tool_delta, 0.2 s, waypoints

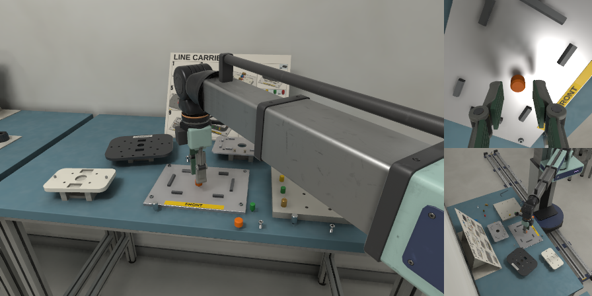R -60 379 597, 0 100 0, 37 0 -93, 32. Base. Camera 1279, 0 46 89, 100 0 0

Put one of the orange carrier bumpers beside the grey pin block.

R500500516500500501500 B500500500
